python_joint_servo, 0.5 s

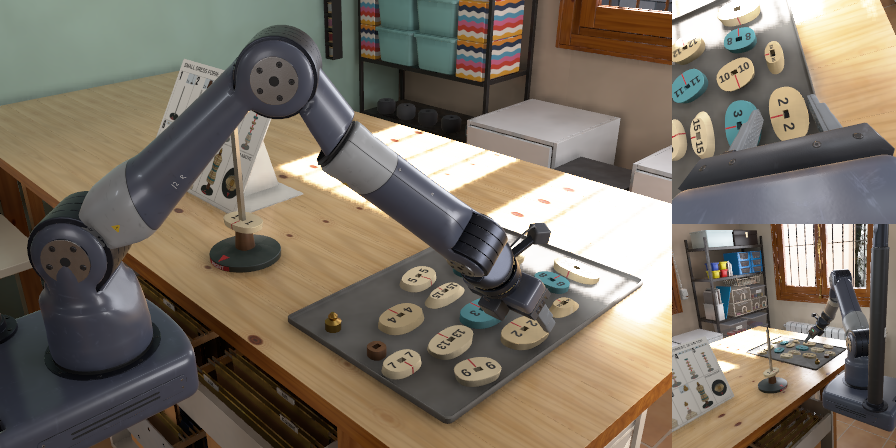R joints 44 56 73 55 34 -88, 585 -363 47, 64 2 -77, 3 -100 0, 67. Torso joints 589. Base. Camera -228 -888 647, 58 69 -43, 76 -65 -3
arm.servo_j([0.764, 0.976, 1.269, 0.958, 0.588, -1.530])
arm.gripper.move(0.067)
torso.move(0.589)
base.move(0.000, 0.000, 0.000)

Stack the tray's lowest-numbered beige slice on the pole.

arm.servo_j([0.764, 1.023, 1.266, 1.014, 0.564, -1.597])
arm.gripper.move(0.053)
